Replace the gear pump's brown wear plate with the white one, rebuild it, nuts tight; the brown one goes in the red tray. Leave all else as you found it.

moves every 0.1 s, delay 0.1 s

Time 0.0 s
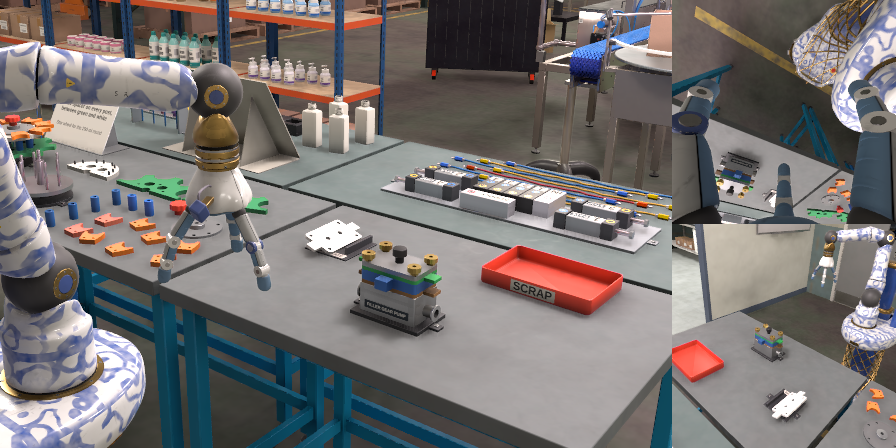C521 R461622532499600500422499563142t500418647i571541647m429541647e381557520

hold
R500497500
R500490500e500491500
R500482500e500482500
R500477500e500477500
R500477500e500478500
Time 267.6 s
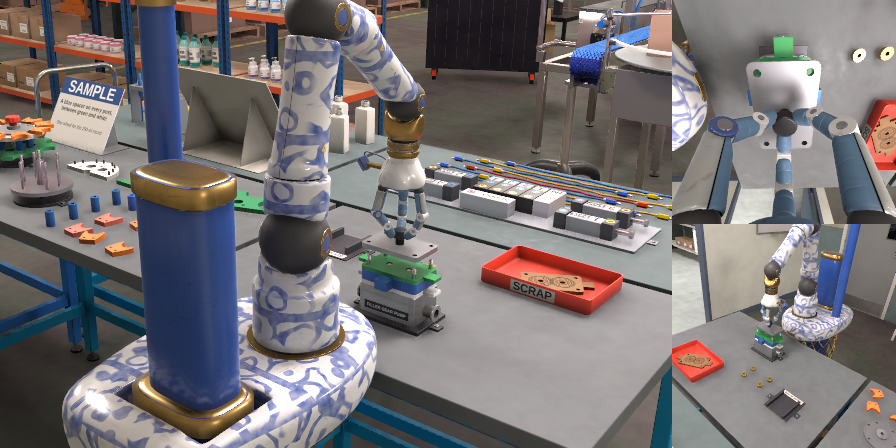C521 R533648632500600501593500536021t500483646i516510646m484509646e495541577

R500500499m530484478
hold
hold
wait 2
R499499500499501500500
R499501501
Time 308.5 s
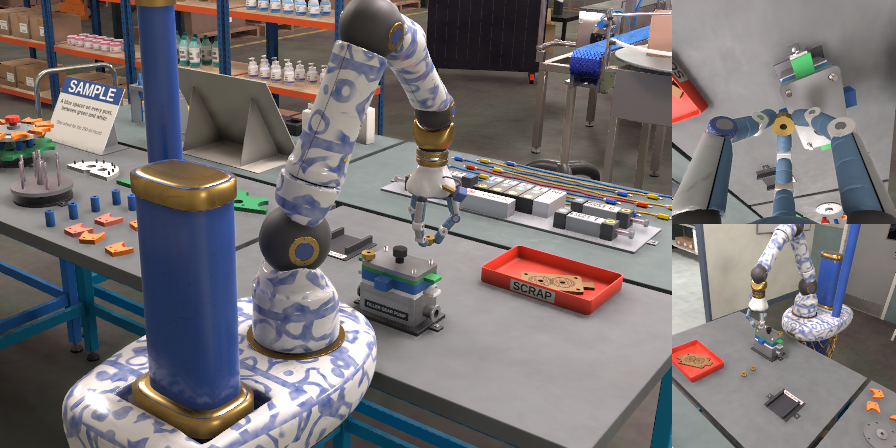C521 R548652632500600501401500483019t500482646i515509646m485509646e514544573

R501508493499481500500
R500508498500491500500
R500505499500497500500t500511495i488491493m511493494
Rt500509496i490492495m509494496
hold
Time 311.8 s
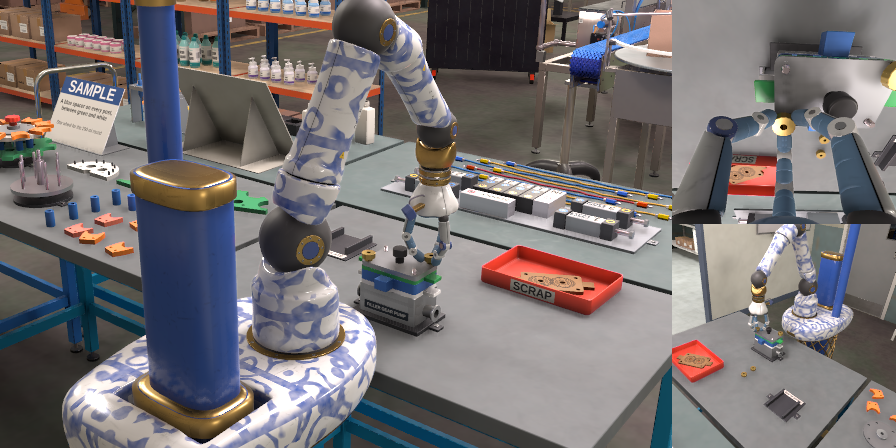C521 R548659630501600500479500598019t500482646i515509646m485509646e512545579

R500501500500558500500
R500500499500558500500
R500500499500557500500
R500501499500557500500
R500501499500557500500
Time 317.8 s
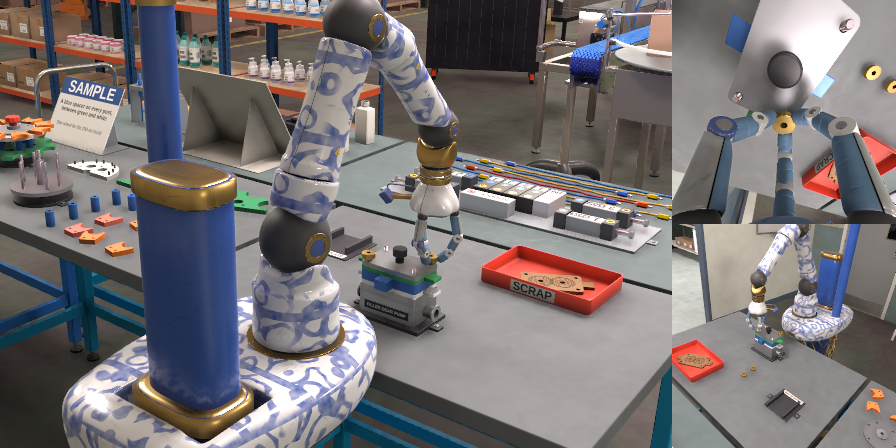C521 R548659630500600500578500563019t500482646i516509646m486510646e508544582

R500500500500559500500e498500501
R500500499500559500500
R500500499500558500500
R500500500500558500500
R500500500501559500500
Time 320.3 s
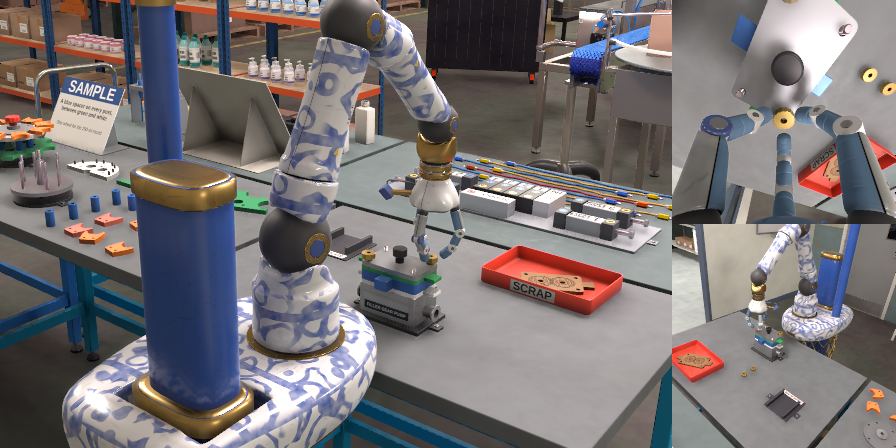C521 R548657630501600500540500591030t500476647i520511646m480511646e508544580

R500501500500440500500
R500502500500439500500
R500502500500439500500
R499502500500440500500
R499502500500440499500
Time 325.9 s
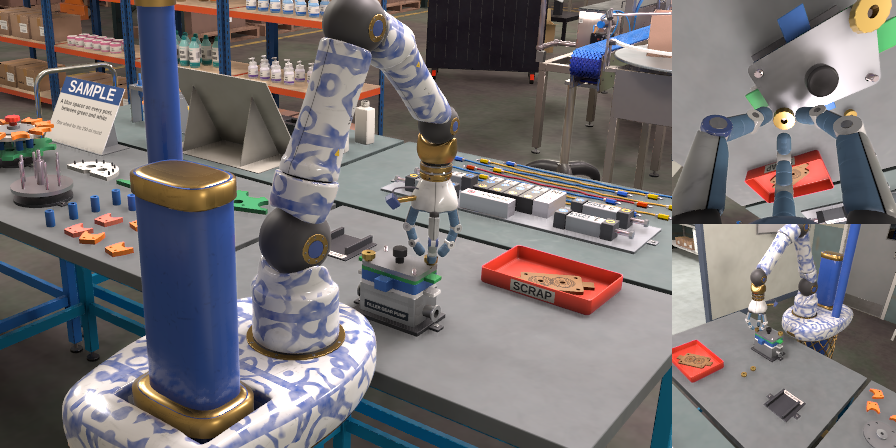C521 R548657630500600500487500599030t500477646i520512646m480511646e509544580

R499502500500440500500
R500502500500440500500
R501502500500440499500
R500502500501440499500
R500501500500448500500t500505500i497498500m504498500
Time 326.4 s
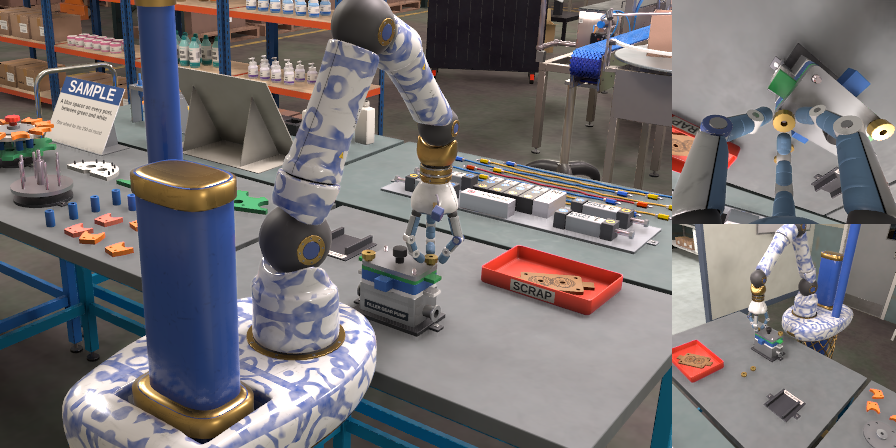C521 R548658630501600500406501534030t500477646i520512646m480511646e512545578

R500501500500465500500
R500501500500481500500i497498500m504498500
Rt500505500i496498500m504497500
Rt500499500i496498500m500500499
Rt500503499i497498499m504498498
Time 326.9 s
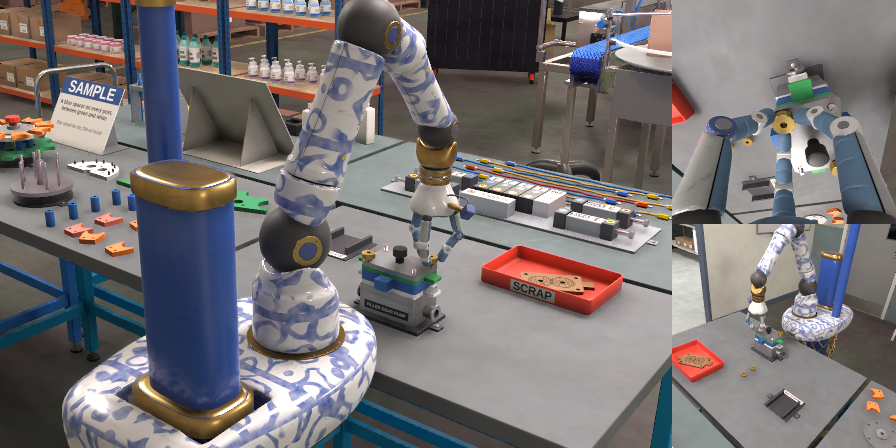C521 R548659630500600500401500489022t500481647i517510647m484509647e514545577

Rt500508496i491494495m510494494
R500501500500512500500t500515493i484490490m518490490
R500501500500534500500t500517491i482489488m520488488
R500500500500551500500i482489489
R500500500500556500500t500518491i480488488m520486487
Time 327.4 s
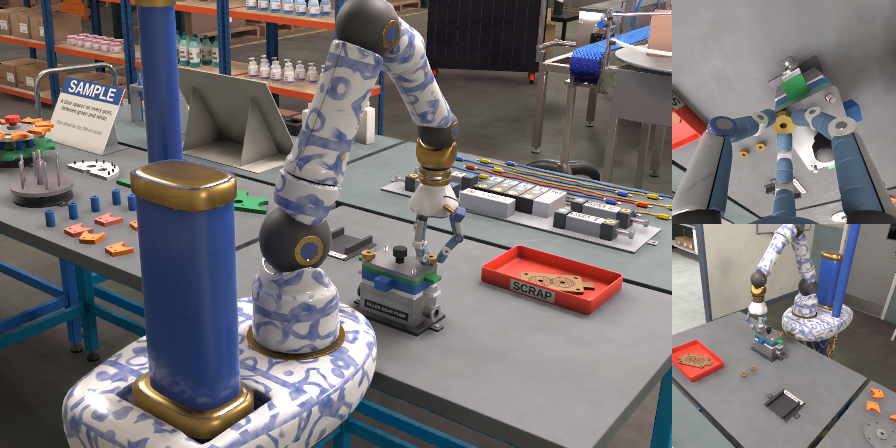C521 R548659630501600500405501530019t500482646i515509646m486510646e513545578

R500500500500557500500t500520490i478487486m522485485
R500500500500557500500t500522488i475485483m524483483
R500500500500558501500i475485482m525483482
R500500500500557501500m525482482
R500500499500557500500
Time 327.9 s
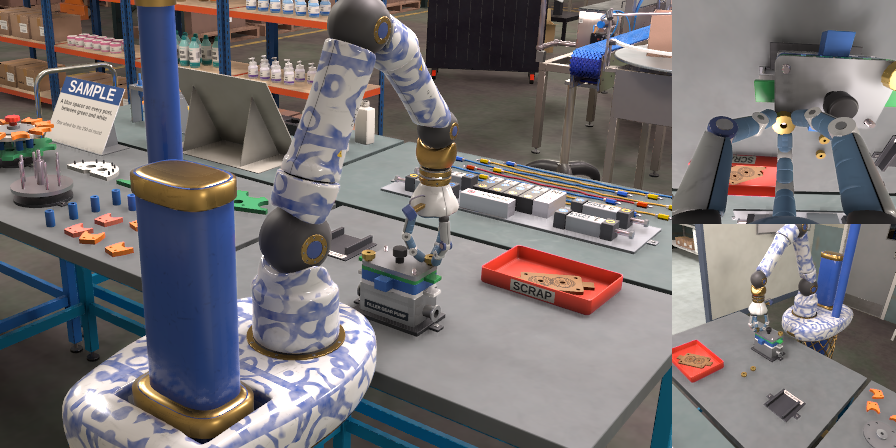C521 R548659630500600500478500597018t500483646i515509645m486509645e510545581

R500500499500557500500
R500500499500557500500
R500500499500557500500
R500500500500557500500
R500500500501557500500
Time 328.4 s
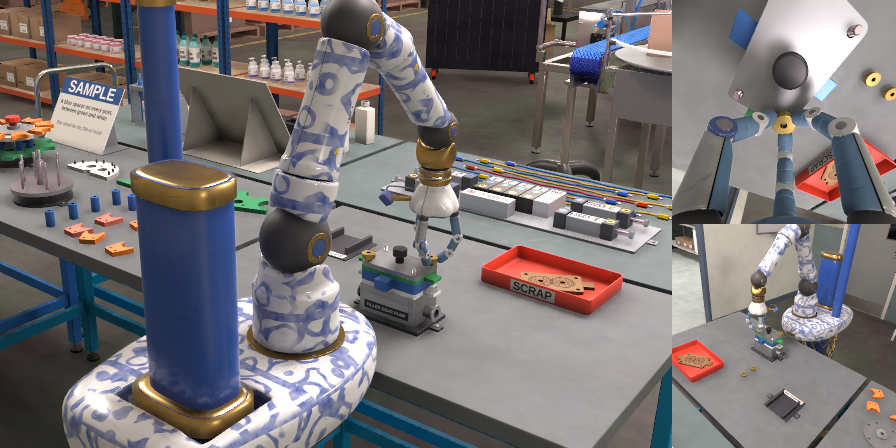C521 R548659630501600500573500569018t500483646i515509645m487510645e507545583

R500500499501555500500t500522487m523481482
R499499500500552500500
R500499500500549500500
R500500500501548500500t500522488i473487482m521479483
R500499500501548500500
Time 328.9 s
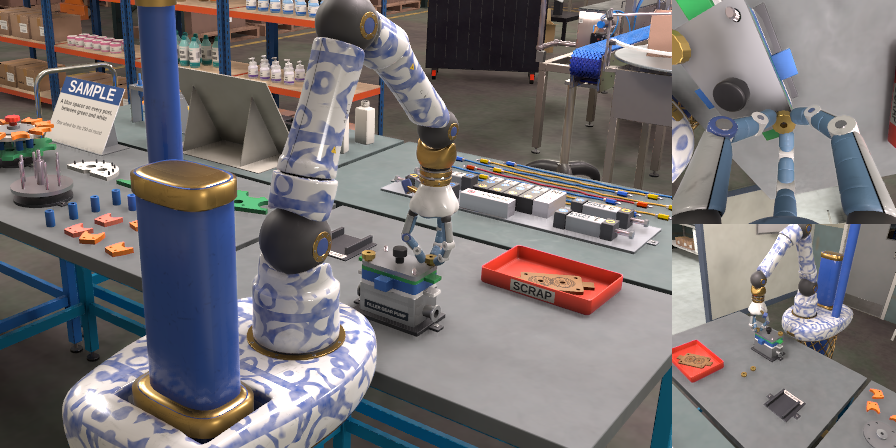C521 R548659629500600500599500483018t500482646i517506645m489511645e505545585

R500499501500549500500i472489482m519477483
R500499501500542500500
R501499501500529500500i470492482m517474483
R501499501500520500500
R500500500500492500500i469494482m515472483
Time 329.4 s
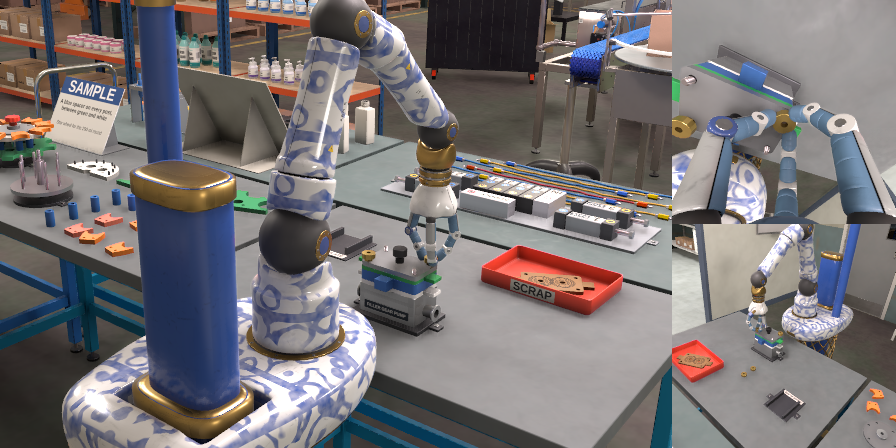C521 R548659629500600500570500428019t500482646i518504645m490513645e504545587

hold
Rt501523487i468495482m515471483
hold
R500500500
Rt500512494i485495492m509484492
Rt500501500i500499500m501500500
Rt500499500i501499500m500501500
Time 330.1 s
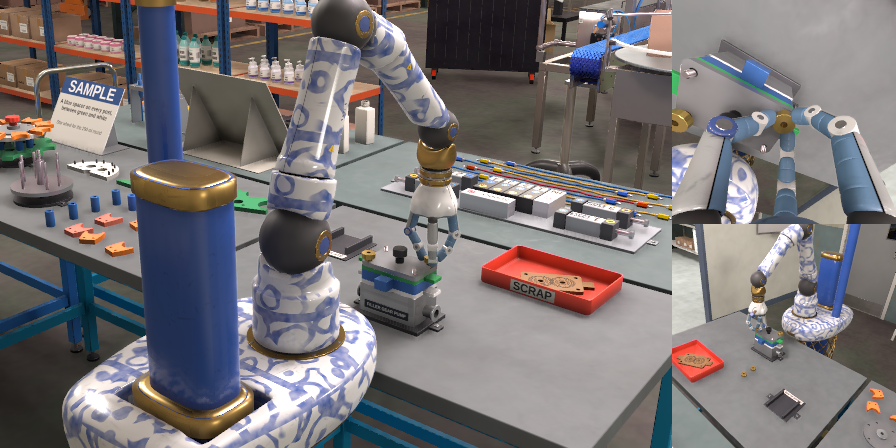C521 R548659629500600500579500438019t500482646i517507646m489512645e504545586

Rt500499500i501500500m499501500
Rt500498500i501501500m498500500
Rt500498500i502501500m497500500
Rt500495500i504504500m492500500
Ri503504500m490500500
Rt500497500i501504501m493499501
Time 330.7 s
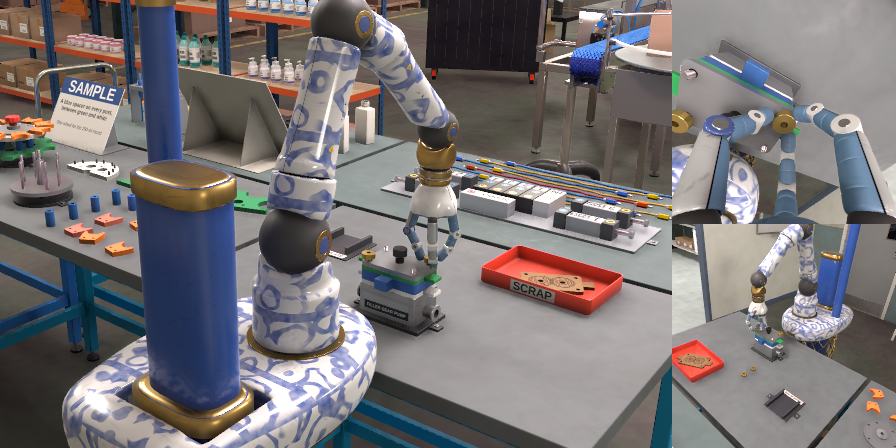C521 R548659629500600500578500438029t500477647i521509646m484514646e504545586

hold
R500496500
R500489500
R500484501500498500500
R500483501500495500500
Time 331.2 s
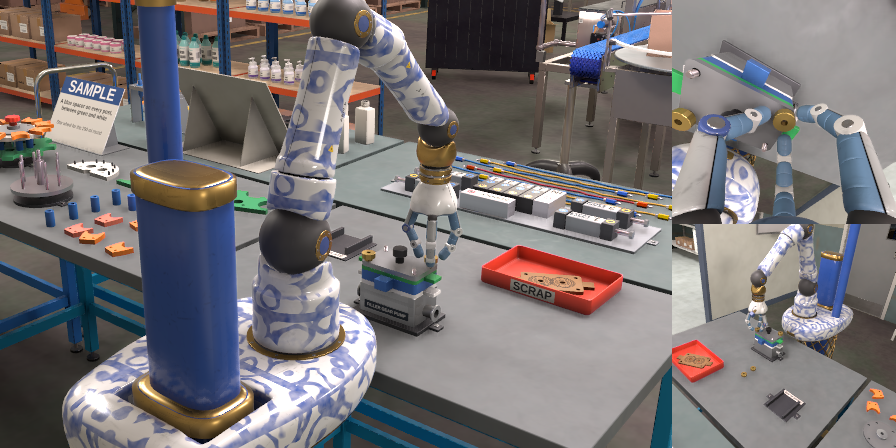C521 R548656630500600500578500438034t500475647i522512647m479513647e503544584

R500486507500489500500
R499489516500482500500
R499494530500471500500
R499500543500459500500
R498507551500451500500
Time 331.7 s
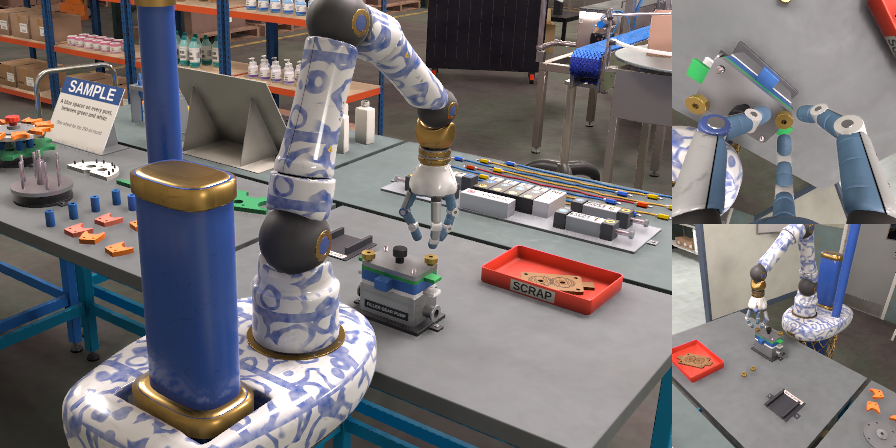C521 R548651639500600500595500469034t500475647i522512647m479513647e504546588

R498513554500447500500
R498517550501449500500
R498521542501455500500
R498520530501465500500
R499516518501477500500
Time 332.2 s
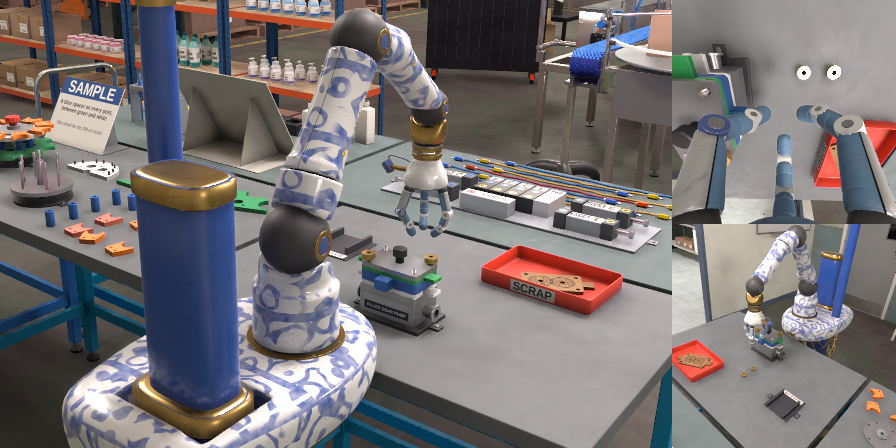C521 R547659663500600499585500553034t500475647i522512647m479513647e513556604

R500516513501481500500
R500522513501475500500
R499532514501467500500
R499541512501459500500
R500540508501461500500
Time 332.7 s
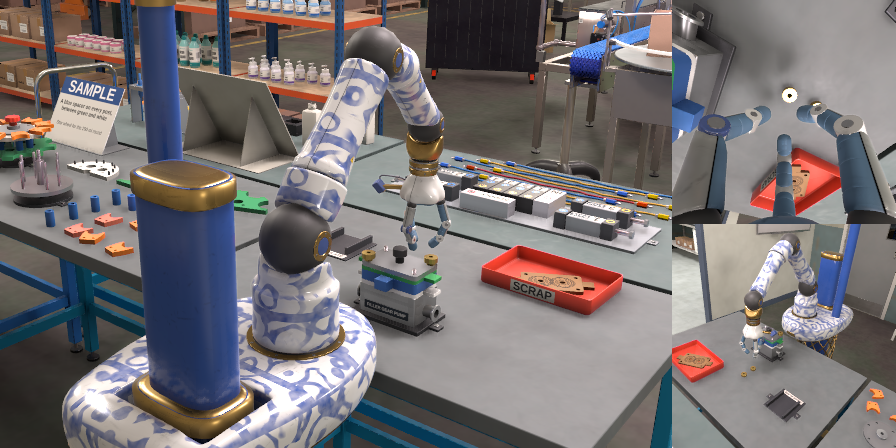C521 R547671671500600500549500587034t500475647i522512647m479513647e520565611

R500530504501471500500
R499517501500483500500
hold
hold
hold
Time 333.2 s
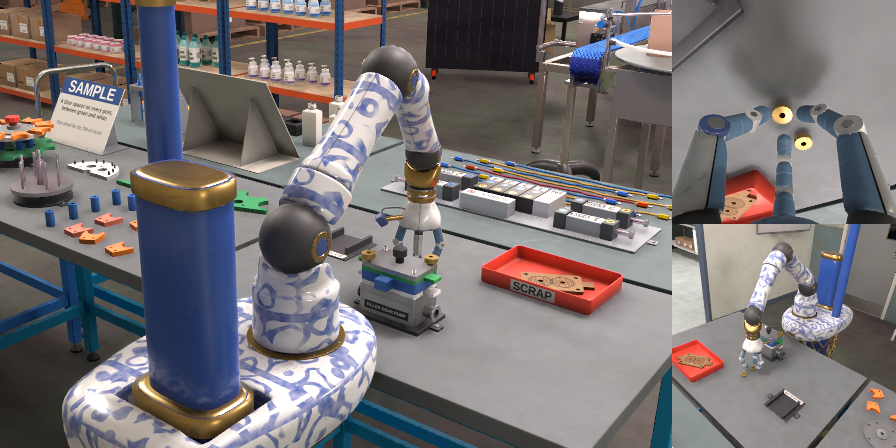C521 R547683673500600500514500599034t500475647i522512647m479513647e524570614

hold
R501505499
R501511499
R501513498
R500512499
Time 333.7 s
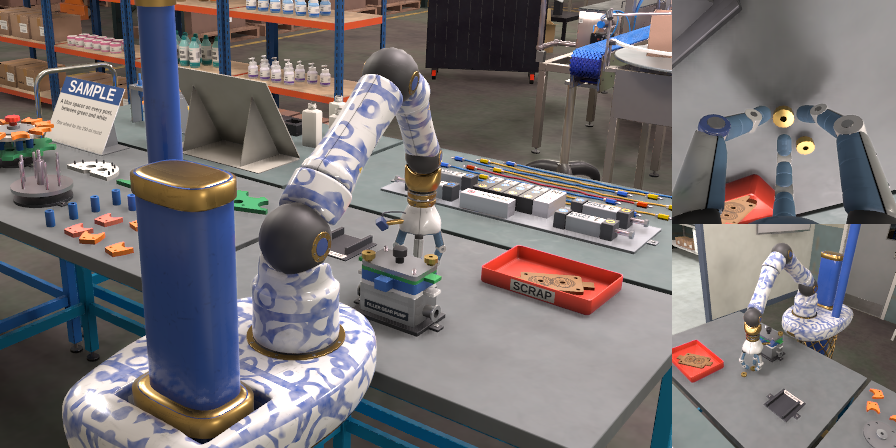C521 R547686672500600500514500599034t500475647i522512647m479513647e525571615

R500507499
hold
hold
R500500500t500505500i494497500m504497500
hold
Rt500505500m505497500
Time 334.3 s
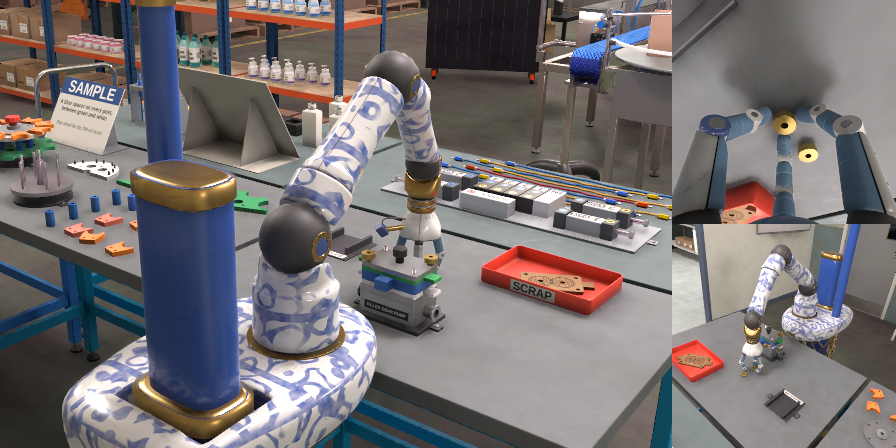C521 R547688672500600500514500599028t500478647i518510647m481511647e526572616

Rt500505500i494497499m505497500
Rt500505500i498499499m505497500
Rt500500499m503499500
Rt500505497i492495496m507496496
Rt500509495i486491493m512493493
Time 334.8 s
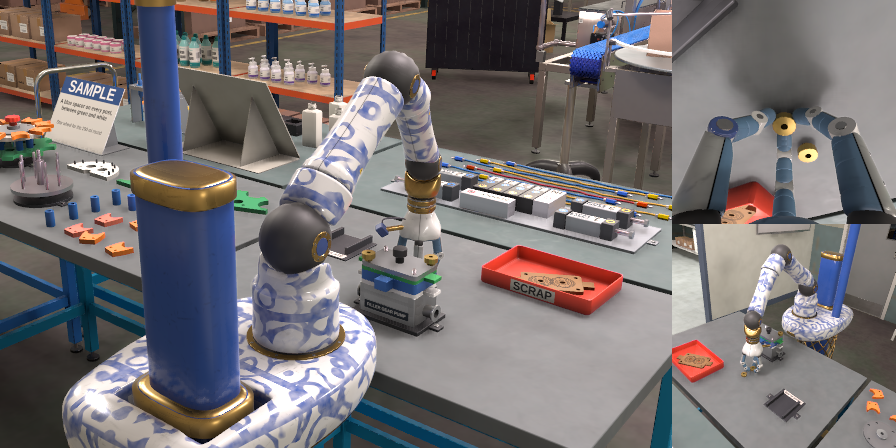C521 R547688672500600500514500599022t500480647i517510647m484509647e525572616

Rt500510496i486492493
hold
hold
hold
R500492500501493500500
R500483499501486500500
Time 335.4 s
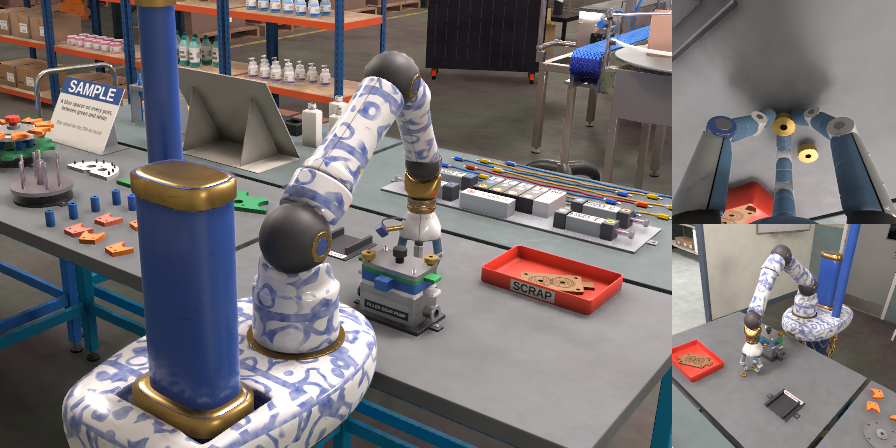C521 R547687672500600500511500599020t500481646i515508647m485509647e526572615

R499469497500475500500
R497459496500465500500
R494453493500459500500t500510496m512493493
R493455490500459500500t500511495i485492492m514492492
R493466490500466500500t500512494i483491491m515491491
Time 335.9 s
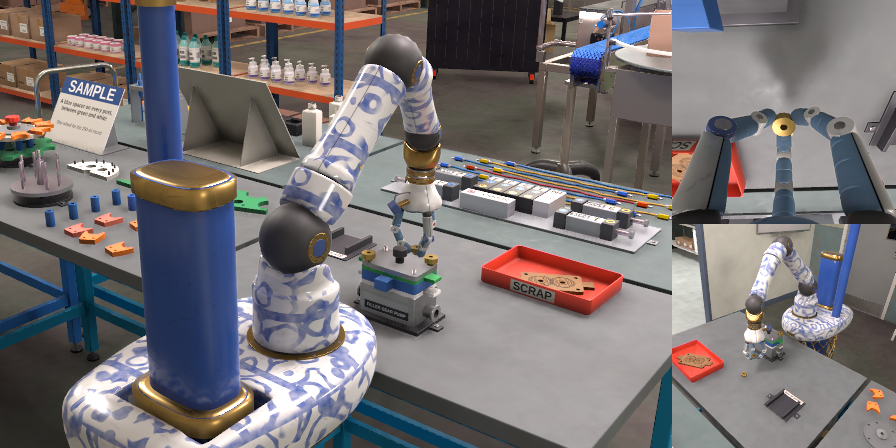C521 R545667669500600501452499587020t500481646i515508647m485509646e525561603

R494478490500475500500t500513494m516491491
R493484490499479500500
R491485488499478500500
R487484481500468500500
R482484475500457500500
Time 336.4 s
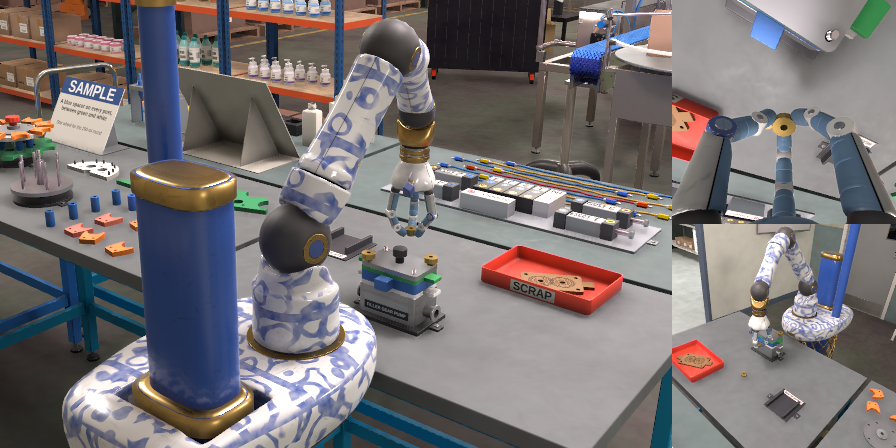C521 R540657663500600500416500555020t500482646i515508647m485509646e522555594

R480487471500449500500
R480491472500446500500
R481495474500446500500
R483497476500448500500
R488500483500457500500
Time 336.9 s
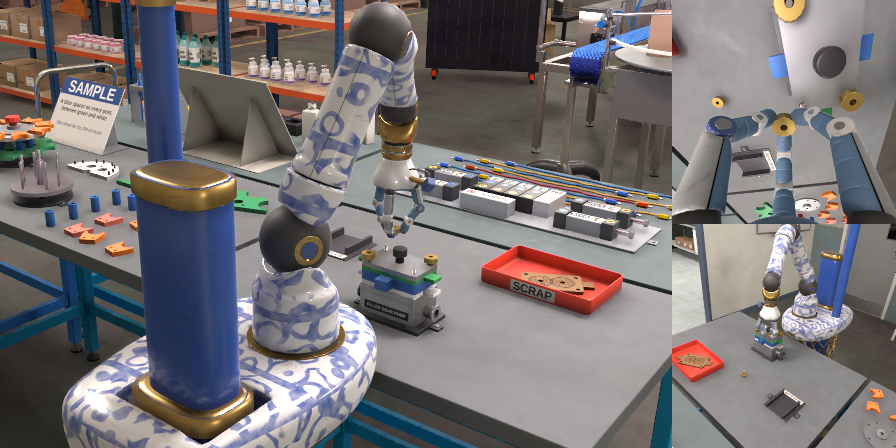C521 R530653649501600501407501464020t500482646i515508647m485509646e517547581

R493503489500468500500
R496506495499481500500
R498507498499491501500
R499505500500497501500
hold
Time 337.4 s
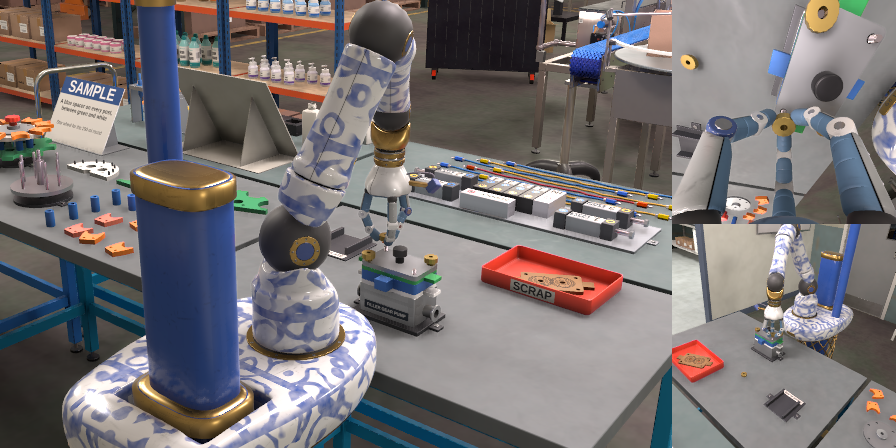C521 R528656646500600500423500436020t500482646i515508647m485509646e519547579

hold
Ri482492491m515490491
R500501500
R500503499
R500504499499500499500t500508497i488494494m512493494
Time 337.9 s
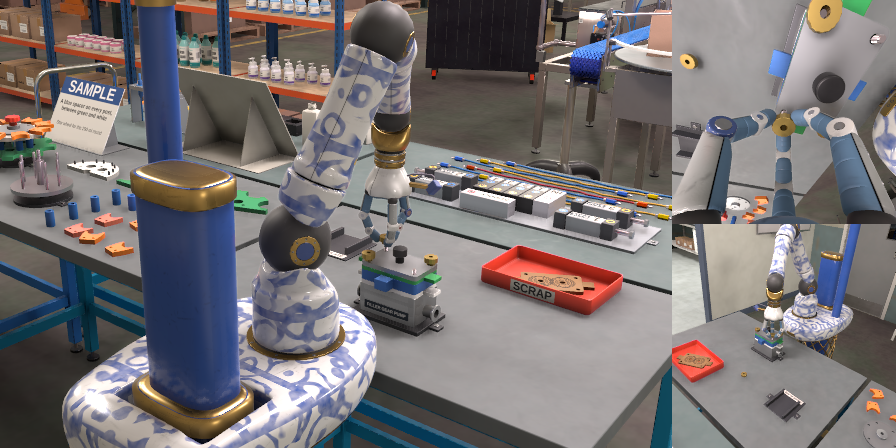C521 R528657646500600500423500436020t500482646i514509647m484508646e519548579

R500503500
R500503500500500500500m512494494
R501503500t500509496
R501504500
R500504500
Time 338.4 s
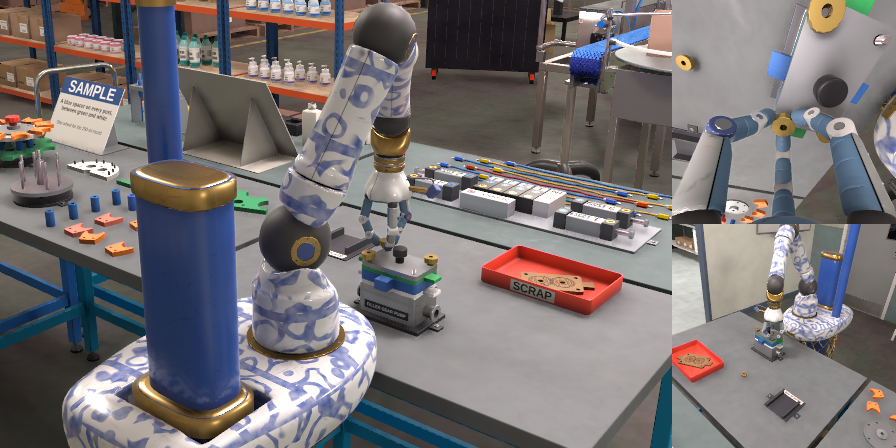C521 R528659646500600500423500436020t500481646i515509647m484508646e520548581

R500503500
R500502500
R500502500
Rt500509496i488492494m514494493
R500500500t500511496i487491493m515493492
hold
R500500500
Rm515493492
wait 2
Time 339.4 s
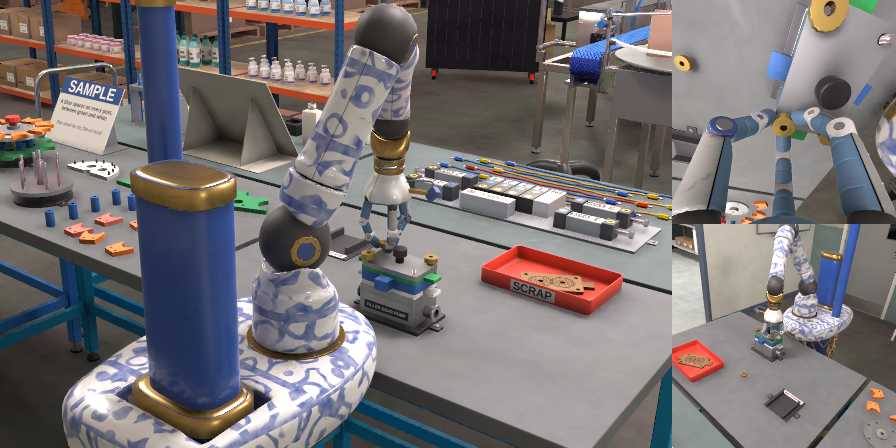C521 R528659646501600500423500436020t500482647i515509647m484508646e520549581

R500500500500523500500t500509496i489493494m513494494
R500501500500546500500
R500501500500556500500i487494494m513493493
R501501499499557501500t500510495i485493492m514491492
R501501499499557501500t500512494i483493491m515490491
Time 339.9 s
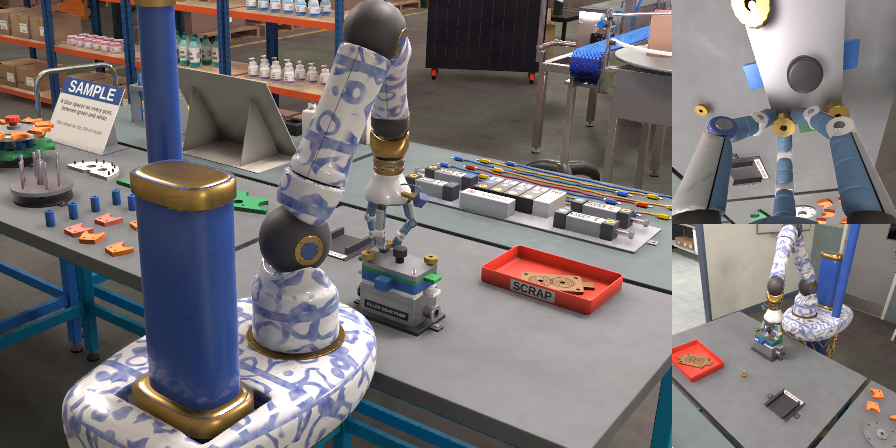C521 R528659646500600500400500504020t500482646i515508647m485510646e515547583

R501501500500557500500m516489490
R501501500500558500500i482492491
R501501500500558500500t500511495
R501501500499557500500
R501501500499557500500
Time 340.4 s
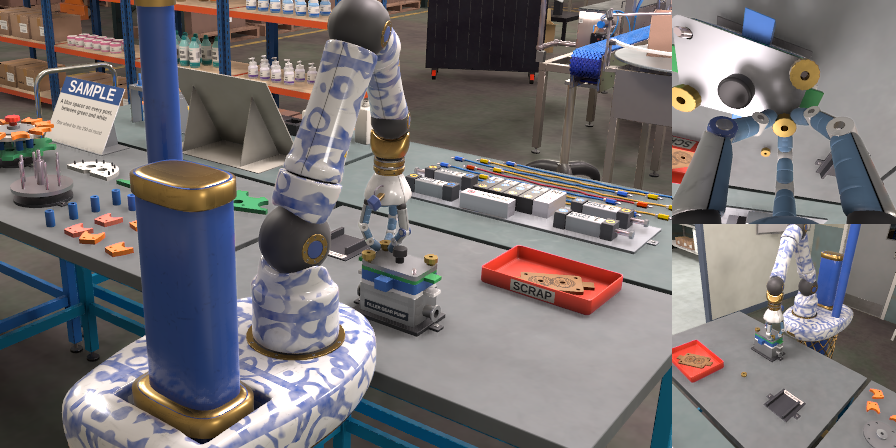C521 R528659646500600500453500588019t500483646i516508647m485510646e510546586

R501501499500557500500i482493491m515488491
R501501499500557500500
R501501499500557500500
R501501499500558500500i481494491
R501501499500558500500
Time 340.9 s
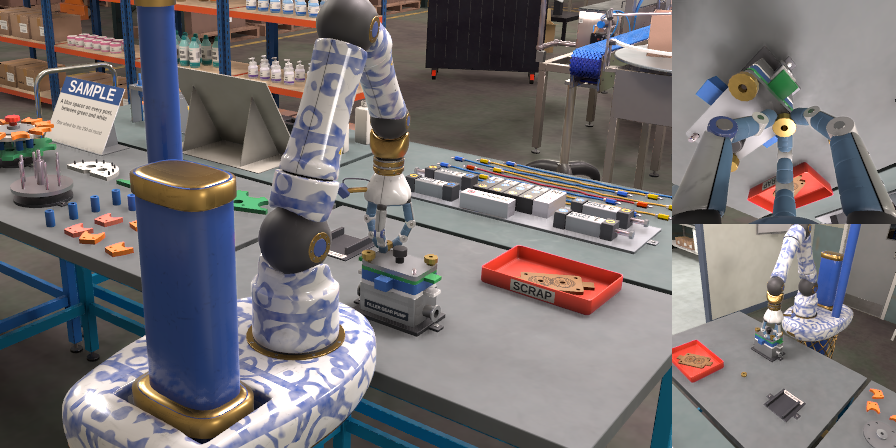C521 R528659646500600500552499585019t500483646i516508647m485510646e505545587

R502501499500557500500
R502501499500557500500
R502501499499557500500
R502501499499558500500
R501501498500557500500e497500502
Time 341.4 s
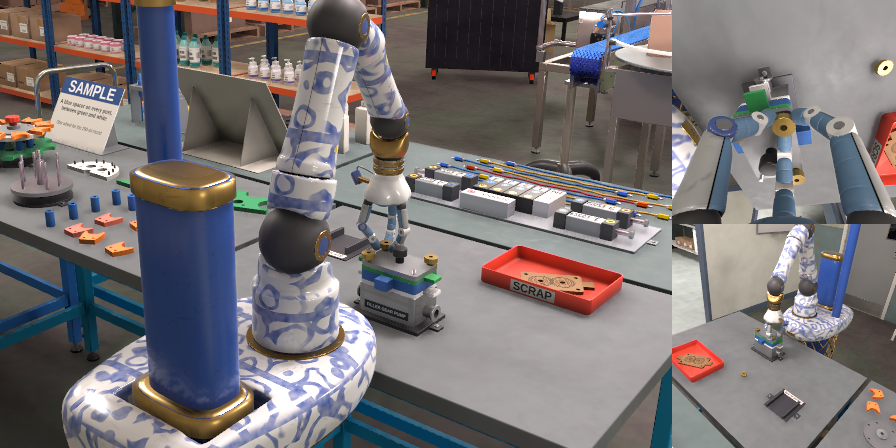C521 R528659646500600500600500499019t500482646i515508647m485509646e502545589

R501501498500557500500
R501501498500558500500
R501501498500558500500i481496491m515489491
R501501498500555500500t500510496i487496494m512492494
R501501499499541500500t500503499i495499498m504497498
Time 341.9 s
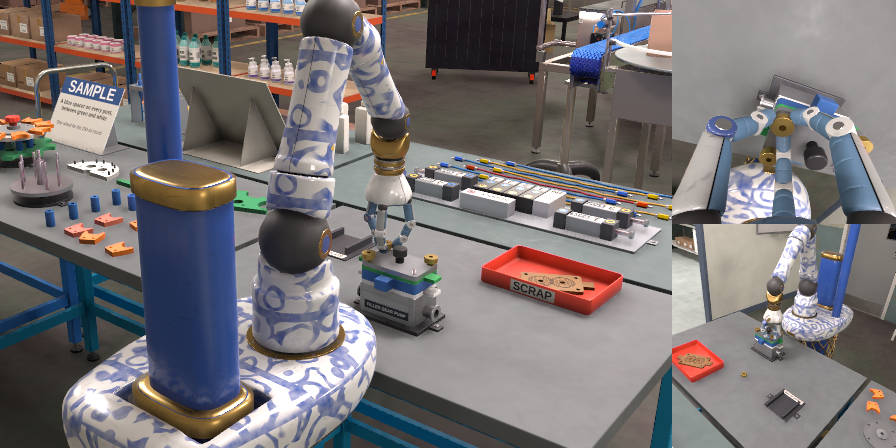C521 R528659646500600501550500414019t500481646i514508646m484508646e499545590

R500501499499522500500t500499500i501500500m500501500
R500500499500495499500i502501500m500501500
R500499499500470499500t500498500i502501500m499501500
R500498499500453500500t500498500i502502500m499501500
R500498500499444500500t500498499i502501500m498502499
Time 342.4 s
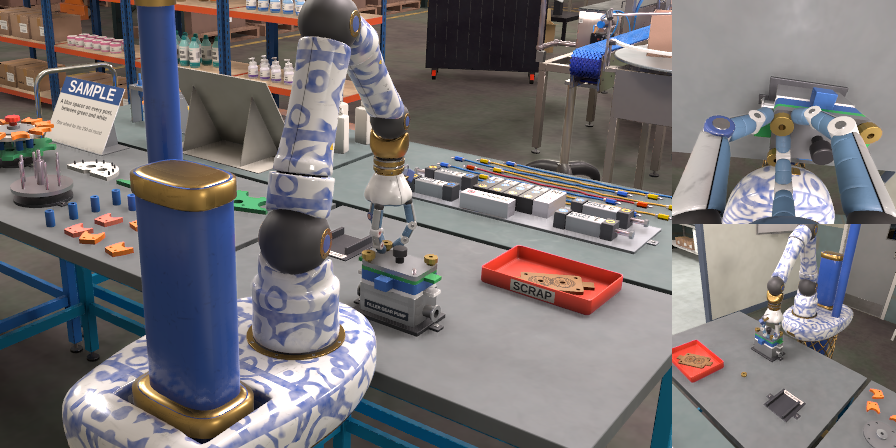C521 R528659646501600500566500425025t500478647i517509647m482509647e500545590

R500497500500440500500
R500497500500440500500t500500499i503502500m499501500
R500497500500440500500t500501500
R501498500499440500500
R501498500499440501500m499502501
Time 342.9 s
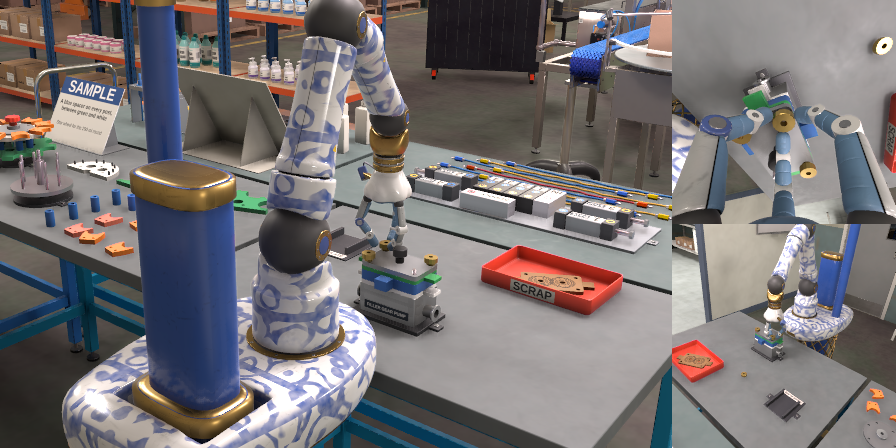C521 R528658646501600500597499523028t500477646i520511647m481510646e502545588

R500497500500441501500m499501500
R499498500500440500500t500499500m499501500
R500499500500440500500
R500500500500440500500
R500499500500440500500
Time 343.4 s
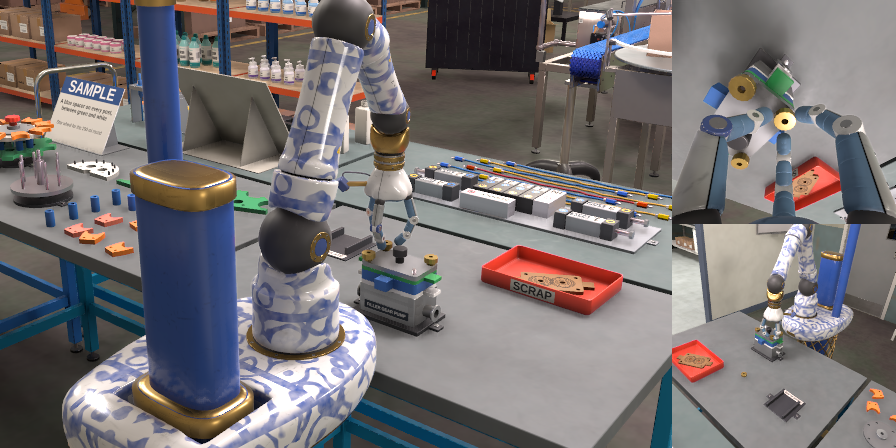C521 R528657646501600500525500597030t500477646i520511647m480511646e505545586

R500500500500440500500
R500501500500440500500
R500501500500440500500
R500501500500441500500
R500501500500441500500
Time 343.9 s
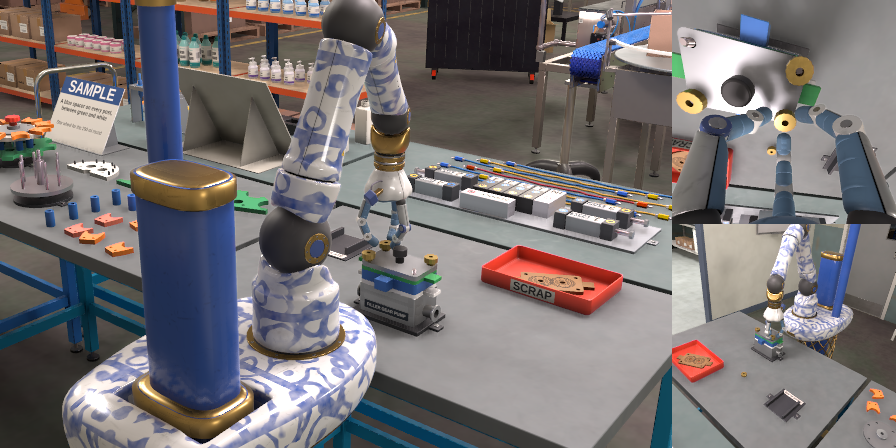C521 R528657646501600500426500567030t500477646i520511647m480511646e509545585

R500502500500440500500
R500502500500440500500e513503495
R500501500500443500500t500502500i497499500m502499500
R500501499500457500500t500504500i495498500m504498500
R500501499501474500500
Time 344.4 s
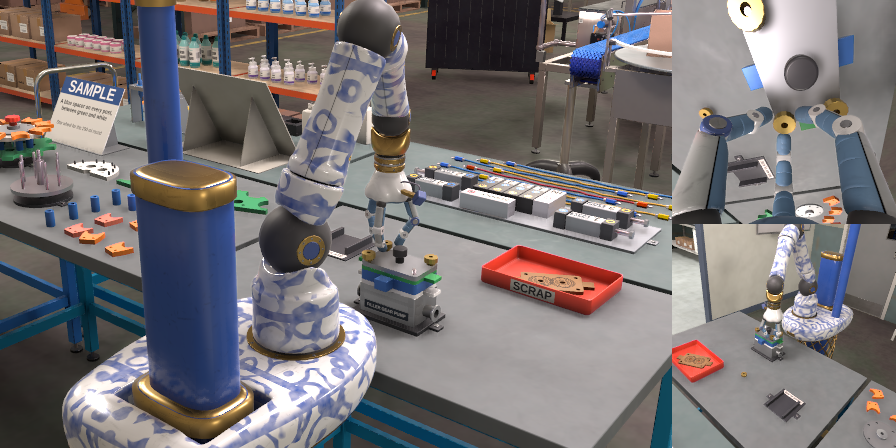C521 R528658646500600499403500475027t500478646i519510647m481511646e515547583

R499501500501488500500t500504500i495498500m504498500
R500501500500496500500t500504500i496498500m499501500
Rt500501500i498499499m502499499
Rt500505498i492496496m508496496
R500500500500504500500t500509495i487492492m515492492
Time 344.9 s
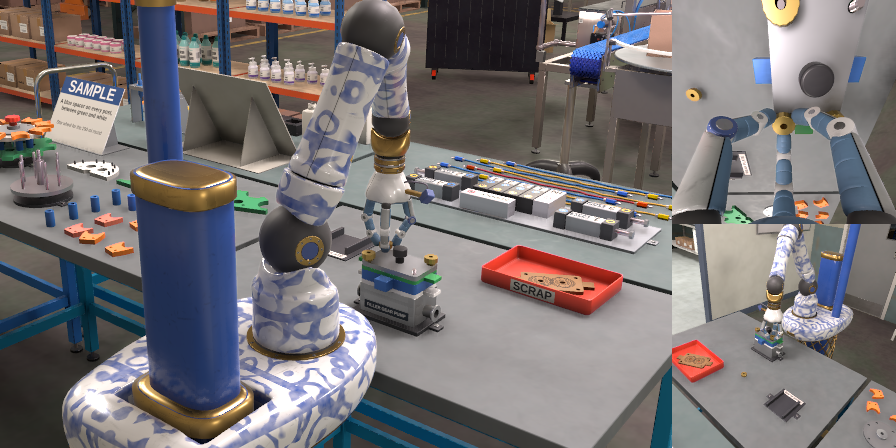C521 R528659645500600500407500464022t500481647i516509647m483510646e516547582

R500500500500524500500t500508496i488493494m512493494
R500500500500545500500
R500499500500556500500t500507497i487494494m512492494
R500500500500558500500t500509496i485494492m513491493
R500500500500558500500t500510495i484493491m515490492
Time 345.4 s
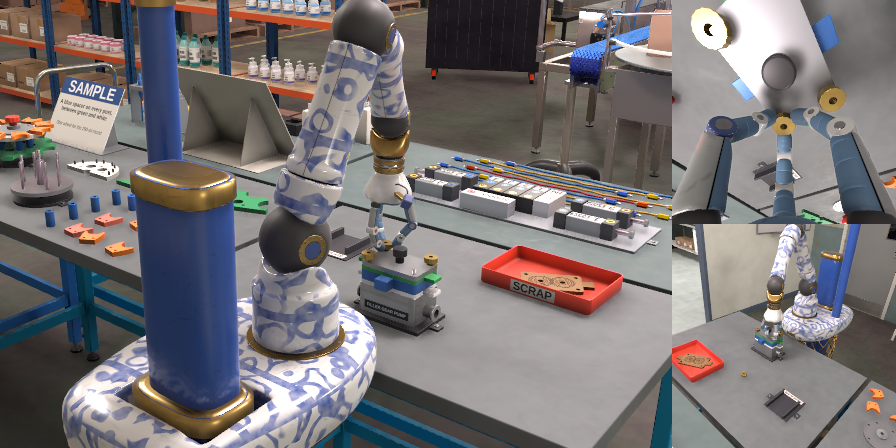C521 R528659646501600500407500537020t500482646i515508646m484510646e511546584

R501500500500558500500i483492491
R501500500500558500500t500510495
R501499500500558500500i483493491m515490492
R501500500500559501500
R501500500500558500500
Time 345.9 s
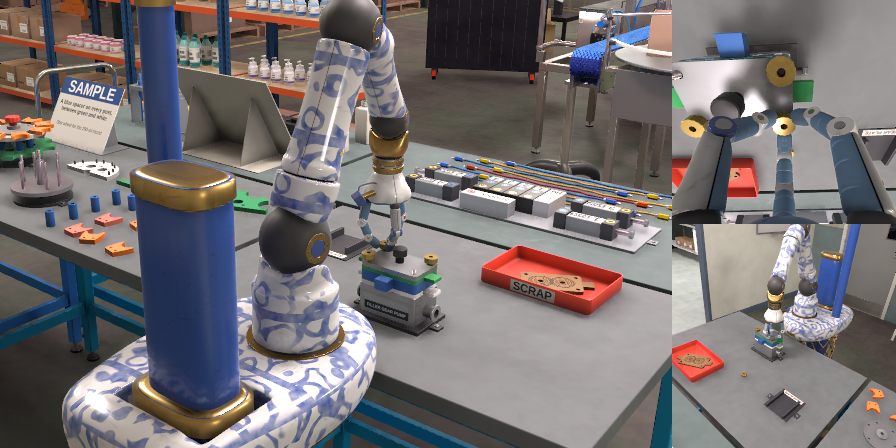C521 R527659646500600500487500599019t500483645i515508646m484510646e507545586

R502500499499558500500
R502500499500558500500
R502500499500559500500
R502500499500559500500
R502500499500559500500
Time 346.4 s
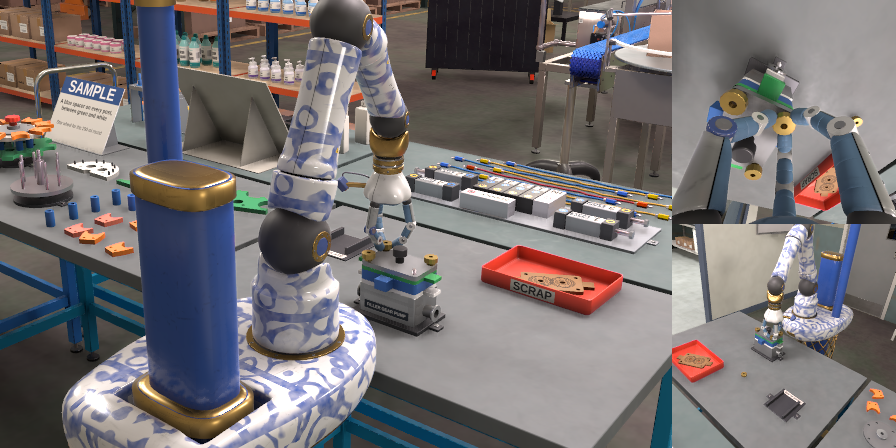C521 R528659646500600500580500560019t500482645i516507646m485509646e503545588

R501500498500558500500i481495491m513489492
R501500498500558500500
R501500498500558500500
R501500498500558500500e497500501
R501500498500558500500
